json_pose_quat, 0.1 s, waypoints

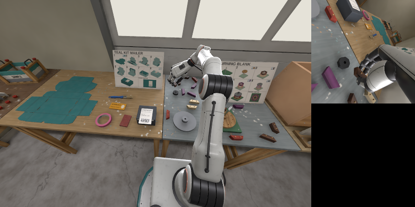R 751 62 68, 26 11 -96, -39 92 0, 17, tips 21 48 176, 33 87 178, 9 86 178, -14 58 85, -30 58 77. Base. Camera 21 163 634, 65 6 -76, 9 -100 0
{"arm": {"position": [0.751, 0.062, 0.068], "rotation": [0.141, -0.198, 0.970, 0.029], "gripper": 0.017, "thumb": [0.021, 0.048, 0.176], "index": [0.033, 0.087, 0.178], "middle": [0.009, 0.086, 0.178], "ring": [-0.014, 0.058, 0.085], "little": [-0.030, 0.058, 0.077]}, "base": [0.000, 0.000, 0.000]}

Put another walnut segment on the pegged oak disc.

{"arm": {"position": [0.681, -0.004, 0.090], "rotation": [0.140, -0.080, 0.987, 0.017], "gripper": 0.002, "thumb": [0.022, 0.061, 0.172], "index": [0.032, 0.082, 0.177], "middle": [0.008, 0.080, 0.175], "ring": [-0.015, 0.060, 0.080], "little": [-0.030, 0.059, 0.073]}, "base": [0.000, 0.000, 0.001]}
